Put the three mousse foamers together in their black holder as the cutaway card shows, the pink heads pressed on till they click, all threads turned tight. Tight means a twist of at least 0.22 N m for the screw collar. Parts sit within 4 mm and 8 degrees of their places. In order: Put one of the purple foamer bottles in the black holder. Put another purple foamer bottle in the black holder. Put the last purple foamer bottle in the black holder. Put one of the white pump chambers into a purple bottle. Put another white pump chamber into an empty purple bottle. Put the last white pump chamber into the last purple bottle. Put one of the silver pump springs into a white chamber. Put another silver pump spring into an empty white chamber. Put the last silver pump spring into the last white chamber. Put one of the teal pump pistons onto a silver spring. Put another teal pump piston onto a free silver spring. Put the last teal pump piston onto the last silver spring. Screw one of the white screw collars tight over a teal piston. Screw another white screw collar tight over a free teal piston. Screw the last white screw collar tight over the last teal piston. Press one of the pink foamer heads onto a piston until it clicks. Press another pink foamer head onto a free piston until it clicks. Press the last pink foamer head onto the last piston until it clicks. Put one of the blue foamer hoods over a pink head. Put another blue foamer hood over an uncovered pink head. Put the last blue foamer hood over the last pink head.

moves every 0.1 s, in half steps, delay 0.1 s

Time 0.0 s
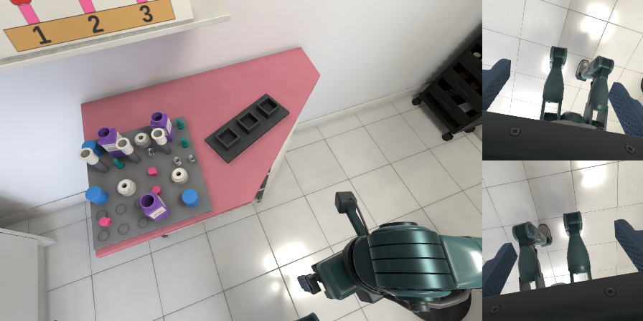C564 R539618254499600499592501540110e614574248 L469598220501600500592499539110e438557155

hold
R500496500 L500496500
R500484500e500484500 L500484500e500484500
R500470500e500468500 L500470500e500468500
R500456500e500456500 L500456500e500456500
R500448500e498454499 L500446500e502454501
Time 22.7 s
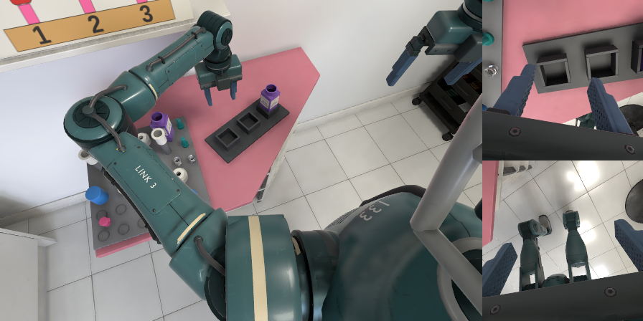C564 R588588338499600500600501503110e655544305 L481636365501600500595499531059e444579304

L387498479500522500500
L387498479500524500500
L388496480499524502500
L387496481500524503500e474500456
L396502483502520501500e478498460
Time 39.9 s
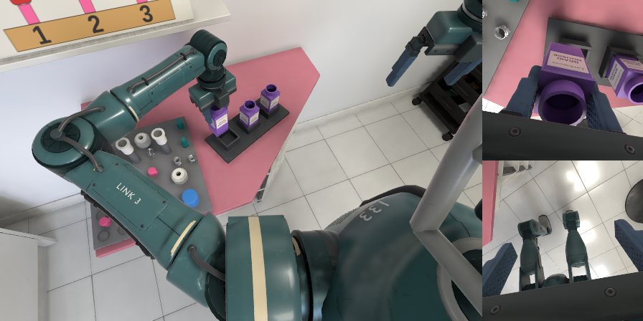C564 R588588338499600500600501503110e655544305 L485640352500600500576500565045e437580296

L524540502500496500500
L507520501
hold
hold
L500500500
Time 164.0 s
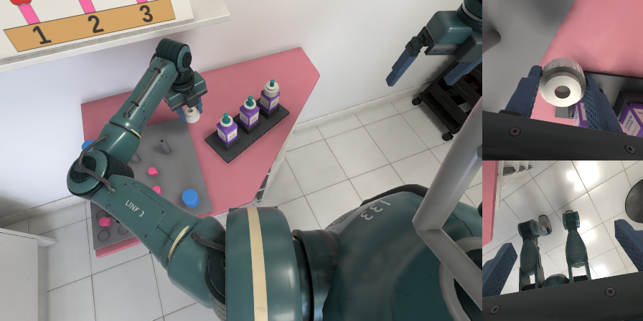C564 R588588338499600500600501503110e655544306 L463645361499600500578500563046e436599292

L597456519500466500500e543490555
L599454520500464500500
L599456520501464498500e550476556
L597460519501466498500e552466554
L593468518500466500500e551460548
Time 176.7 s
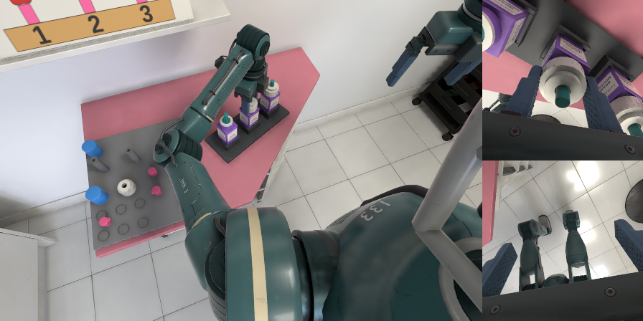C564 R588588338499600500600501503110e655544305 L505645369500600499553501585046e464614312

L500504500502600497500
L500504500502600497500
L502504501501600498500
L500502503501598498500
L500504503502598497500
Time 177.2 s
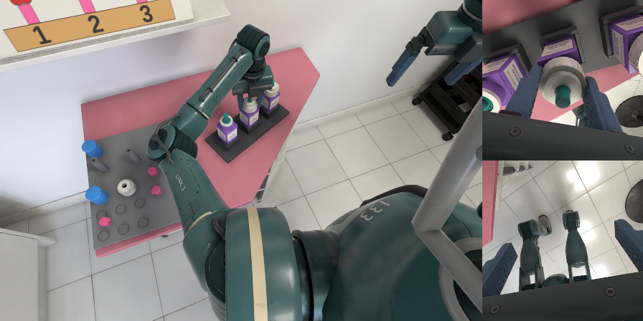C564 R588588338499600500600501503110e655544305 L504645369500600499599500513046e462611312

L502504501502600497500
L501504498501600498500
L500502500500598497500
L500504500500598497500
L501504498500596497500
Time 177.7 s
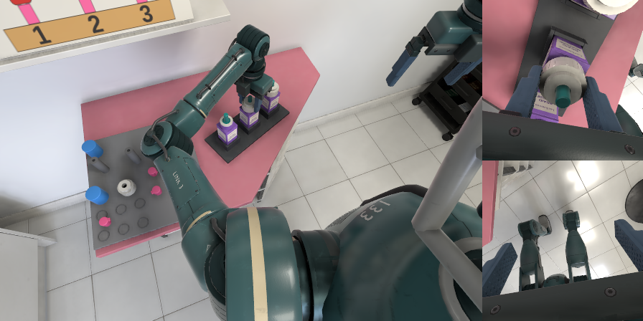C564 R588588338499600500600501503110e655544305 L504645369500600500573500432046e460608312

L501504498501596498500
L501502498498598499500
L500502500498598499500
L501502498498598499500
L500504497501598498500
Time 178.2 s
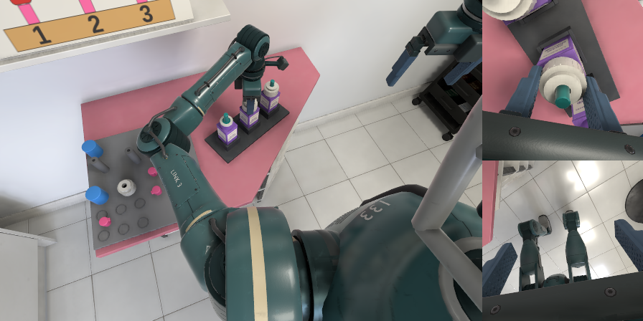C564 R588588338499600500600501503110e655544305 L505645369500600500494500400046e459605313

L500504497501596498500
L498504499498598499500
L500504500498598499500
L500502500500598500500
L498504499500596500500
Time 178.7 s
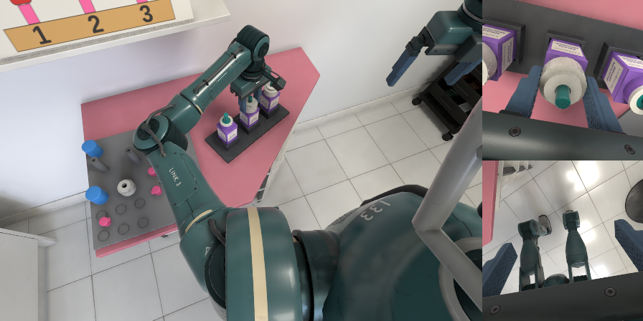C564 R588588338499600500600501503110e655544305 L505645369501600500420500440046e458603313

L498504499501596498500
L498504499501598498500
L500502500500598500500
L500502500500586500510
L500502500498550499508
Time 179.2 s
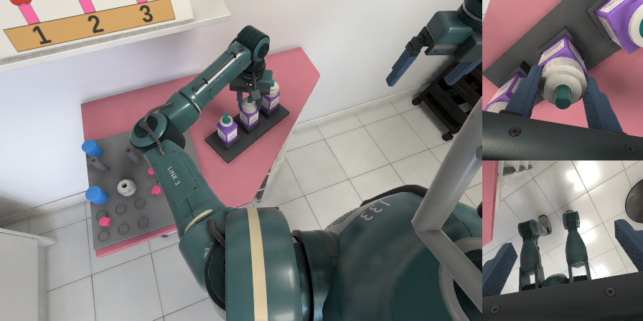C564 R588588338499600500600501503110e655544305 L505645369500600500404500529046e457601313

hold
L500500500500502500500
L500496500500488500500
L500496500500454500500
L500496500500420500500
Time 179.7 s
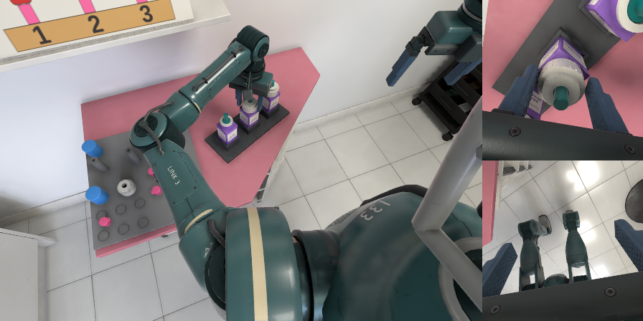C564 R588588338499600500600501503110e655544305 L504645369501600499405501530054e457601313

L500500500499404502500
L500500500499402502500
L500500500499402502500
L500500500499402502500
L500500500499402502500
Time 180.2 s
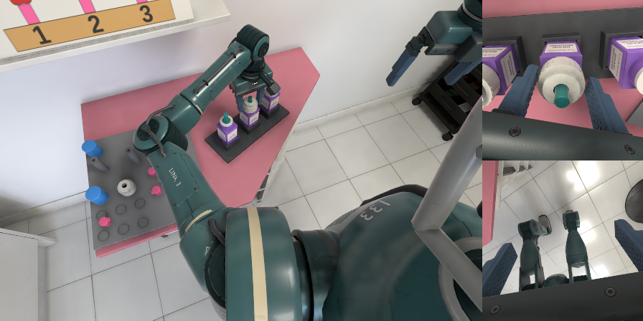C564 R588588338499600500600501503110e655544305 L505645369501600499414500448054e458603313

L500502500499402502500
L502500501499402502500
L500500500499402502500
L501500498499402502500
L500500500500402500500
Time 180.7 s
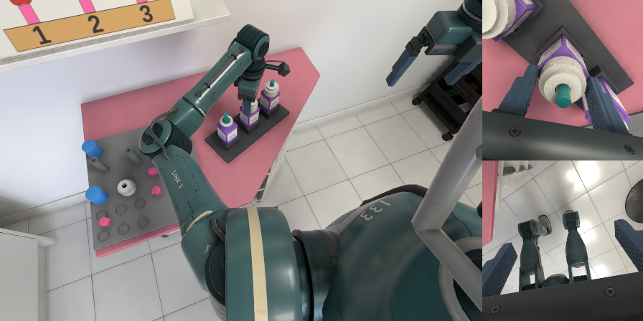C564 R588588338499600500600501503110e655544305 L504645369500600499486499401054e460606313

L500500500500402500500
L500500500499402502500
L501500498499404502500
L503502500499402502500
L500502500499402502500
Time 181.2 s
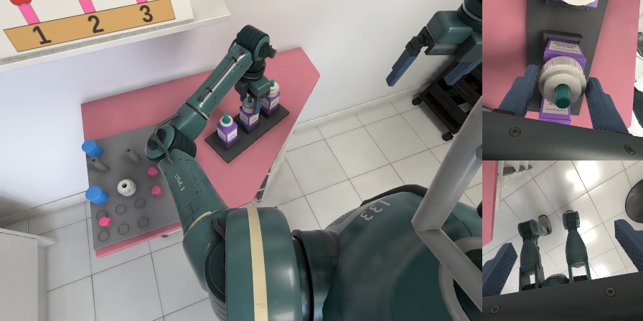C564 R588588338499600500600501503110e655544305 L505645369501600500567499426054e462610312

L500500500497402500500
L500500500497404500500
L500500500499402502500
L500502500499402502500
L500500500499402502500
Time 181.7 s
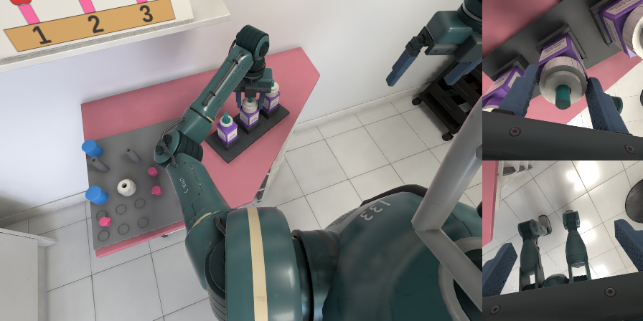C564 R588588338499600500600501503110e655544305 L504645369501600499600500505054e465615312

L503500500499402502500
L500500500499402502500
L500500500499402502500
L500500500499402502500
L500500500499404502500
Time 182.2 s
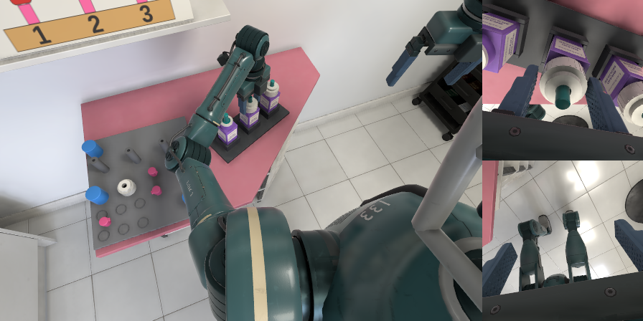C564 R588588338499600500600501503110e655544305 L504645369501600499560500580054e469620311

L500500500499402502481
L500500500499426502500
L500500500500464500500
hold
L500502500
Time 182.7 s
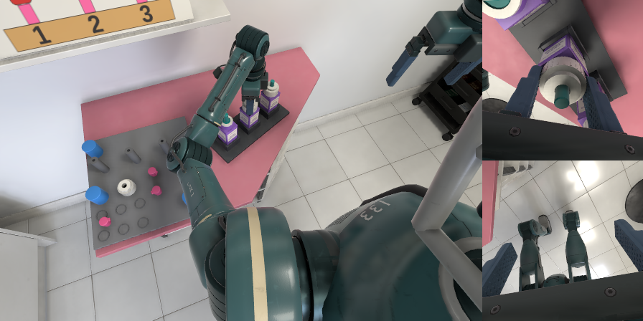C564 R588588338499600500600501503110e655544305 L504645369501600499504501600046e470620311

L500504500
hold
L500506500
hold
L500504500
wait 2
L500504500500508500500
L500504500500538500500
L500504500502568501500
L500504500503586500500
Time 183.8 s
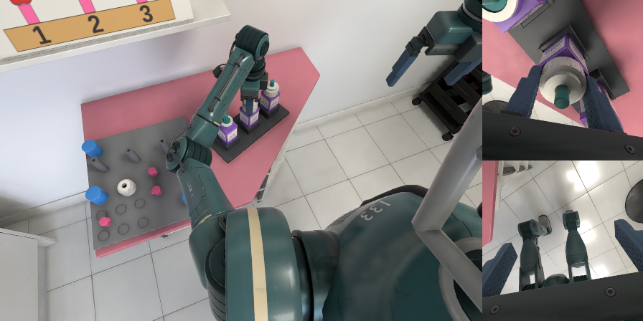C564 R588588338499600500600501503110e655544305 L504645369501600499515501599046e469620311

L500504500501588498500
L500504500501588498500
L500504500501588498500
L500504500501590498500
L499502502501584498500
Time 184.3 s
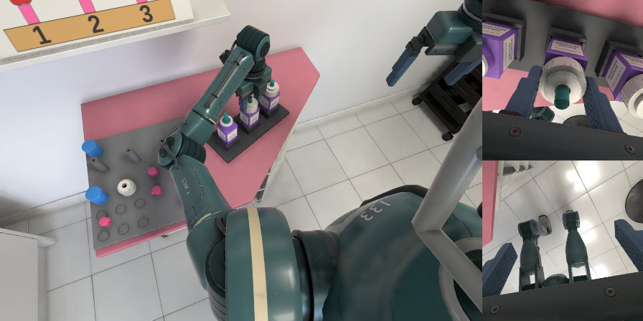C564 R588588338499600500600501503110e655544305 L505645369500600499579500561046e466616312

L500502500501562498500
L502504501501542498500
L502504501501532498500
L502504501500528497500
L500502500500528497500
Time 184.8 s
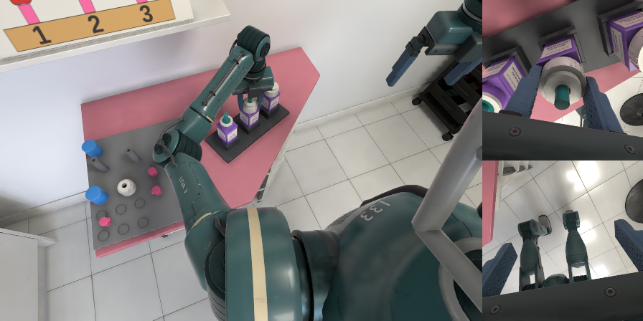C564 R588588338499600500600501503110e655544305 L505645369500600499599500514046e464614312

L500502500501528498500
L500504500501528498500
L502504501501528498500
L502504501500528497500
L502504501500528497500
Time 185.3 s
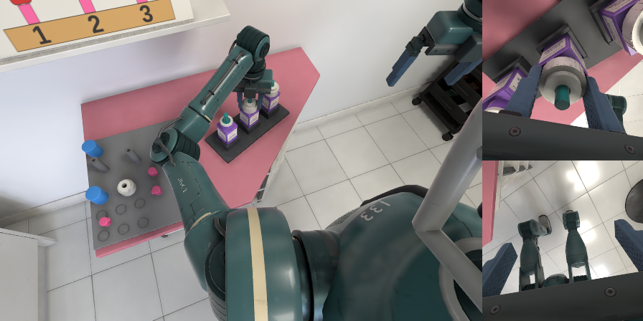C564 R588588338499600500600501503110e655544305 L504645369500600500599500490046e463613312

L500502500501528498500
L500502500501530498500
L501504498498530499500
L503504500498530499500
L502502501500530500500
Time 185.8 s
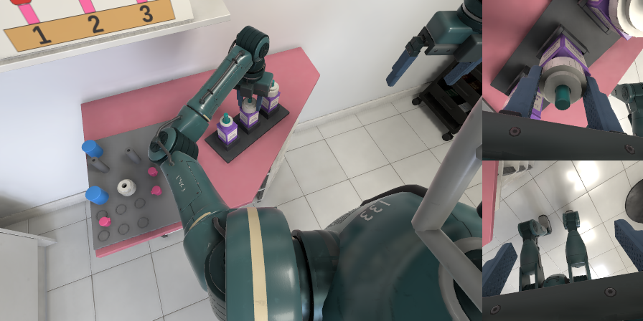C564 R588588338499600500600501503110e655544305 L504645369500600500594500466046e462612312

L502502501501528498500
L500502500501520498500
L500500500500498500500
hold
hold
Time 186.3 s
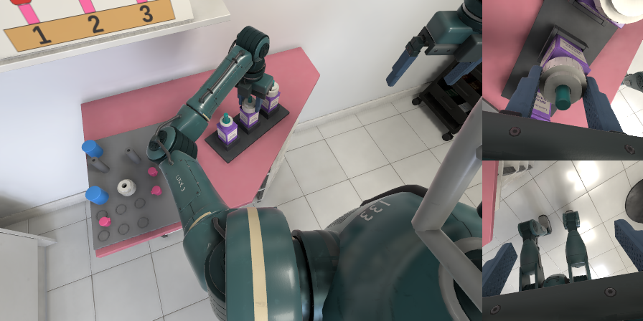C564 R588588338499600500600501503110e655544305 L504646369500600500588500452046e462611312

hold
hold
L500500500500500500511
hold
hold
hold
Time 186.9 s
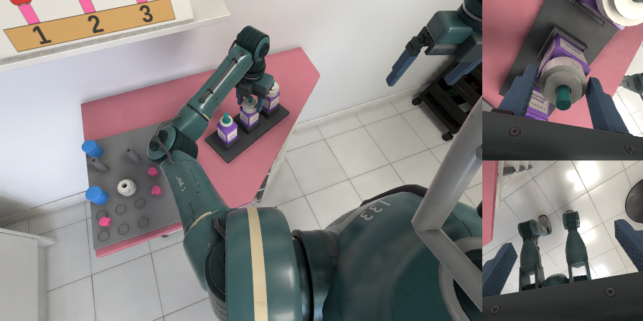C564 R588588338499600500600501503110e655544305 L505646369500600500589500454057e462611312

L498496499
L495470496500498500500e489476504
L487442487500496500503e473450504
L466442463500492500500e441444481
L443462434500488500500e414444454
L427484419500484500500e403448433
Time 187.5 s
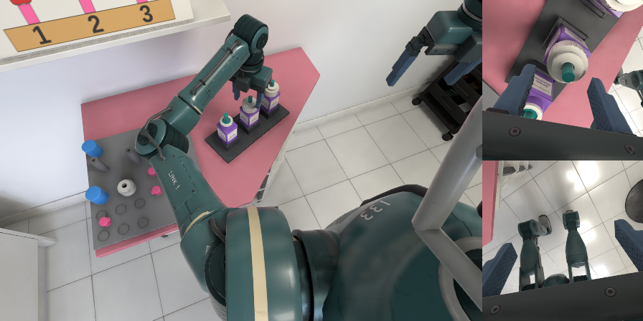C564 R588588338499600500600501503110e655544305 L502637365500600500590500456060e456604311

L423496413498484499500e410468418
L420506418498484499500e422482412
L416510423497486500500
L408514429497486500500
L405514437498486499500
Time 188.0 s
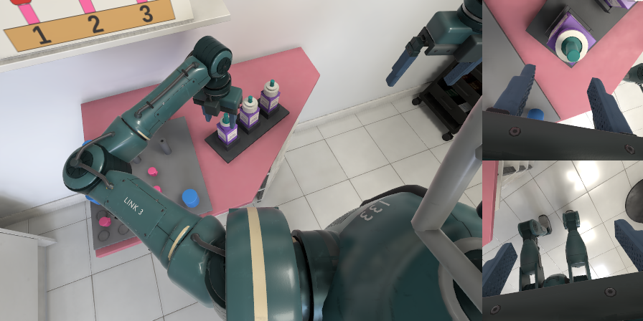C564 R588588338499600500600501503110e655544305 L482636344500600500595500469060e434596290

L403518443498484499500
L400520449500484500500
L398522452500486500500
L397524453500486500500
L397524453500484500500
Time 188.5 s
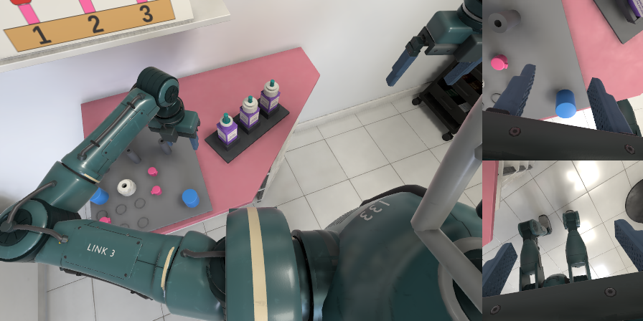C564 R588588338499600500600501503110e655544305 L456640329500600500598500481060e423589264

L397524453500484500500
L398522454500486500500
L398522454499486502500
L398526454500486503500
L403532455502486501500
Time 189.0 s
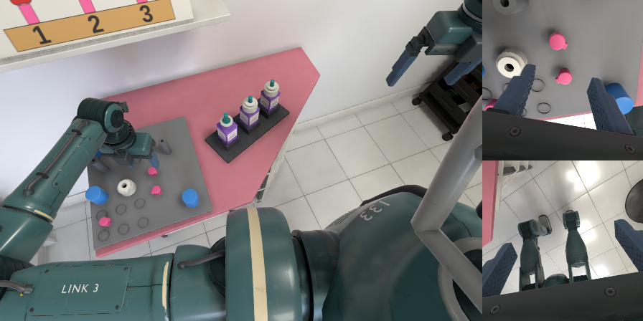C564 R588588338499600500600501503110e655544305 L430646317500600499600500494060e421579245

L422542463500486500500
L449552474500490500500
L476544488
L493524497
hold
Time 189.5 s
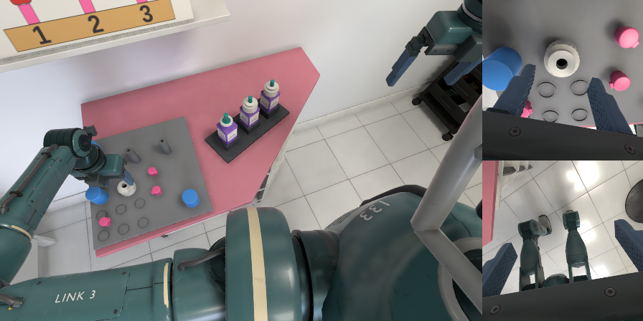C564 R588588338499600500600501503110e655544305 L413657309500600500600500503060e422576241

L500502500499498502500
hold
L502500501500500500500
L502502501
L500518503
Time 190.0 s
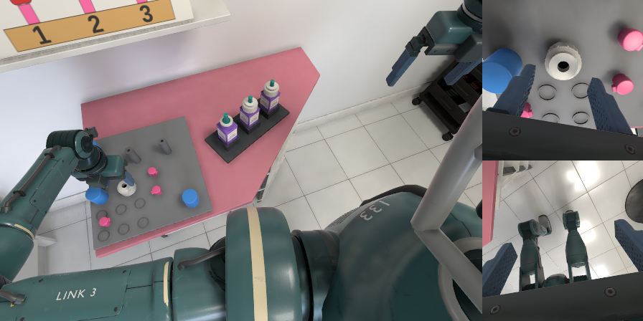C564 R588588338499600500600501503110e655544305 L413657309500600500600500504060e422576241

L498540506
L499552504
L500552503
L500538500
L500520500
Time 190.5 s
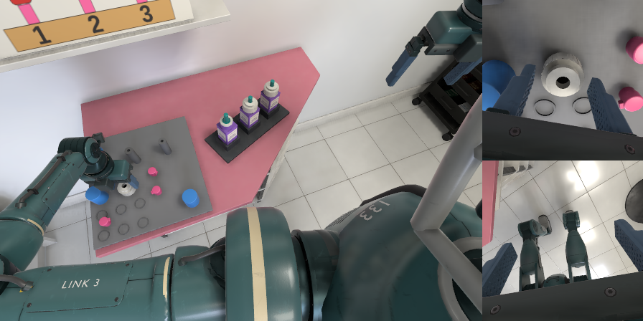C564 R588588338499600500600501503110e655544305 L413667310500600500600500504060e421579245

L500506500
hold
hold
L500500500502500501475
hold
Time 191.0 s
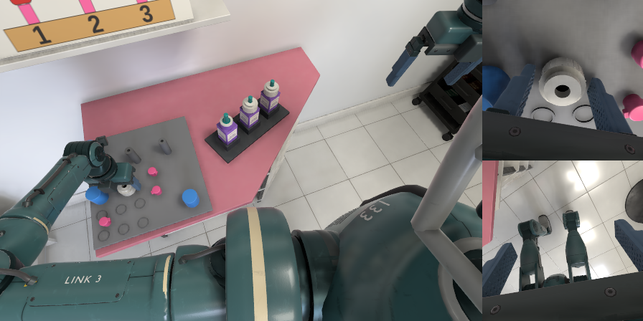C564 R588588338499600500600501503110e655544305 L413669310500600500600500504059e421580245

hold
hold
hold
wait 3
L511484506500496500500
L524464514500490500500
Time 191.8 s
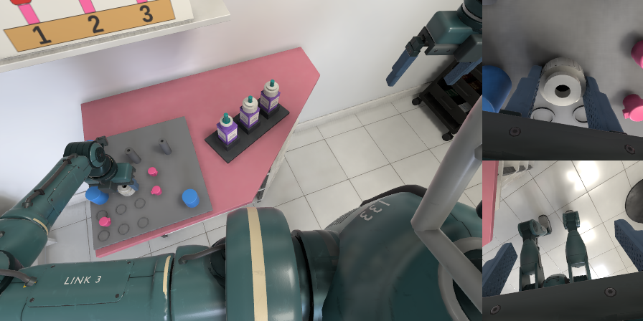C564 R588588338499600500600501503110e655544305 L413669310500600500600500504046e421580245

L547452527500480500500
L567454538498472499500
L581456546498468499500
L584456549500466500500
L585454550500466500500
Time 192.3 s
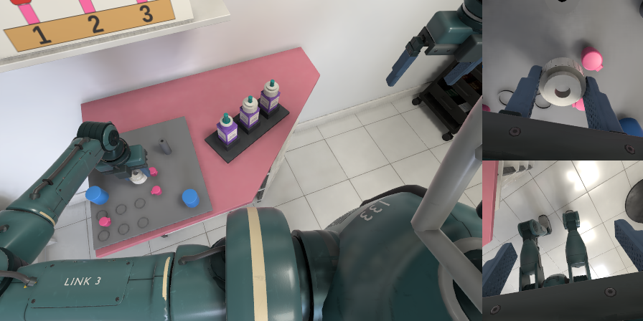C564 R588588338499600500600501503110e655544305 L426659318500600500597500523046e421581247

L584454549498466499500
L584454549498464499500
L585456547500464500500
L585456547500466500500e512524568
L585456547500466500500
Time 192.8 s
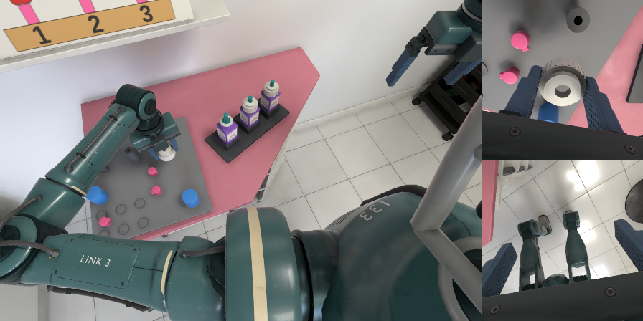C564 R588588338499600500600501503110e655544305 L447647330499600500585501552046e422589261

L584454549500466500500
L583456546498466499500
L584456549500464500500
L585456547500464500500
L585460547500466500500
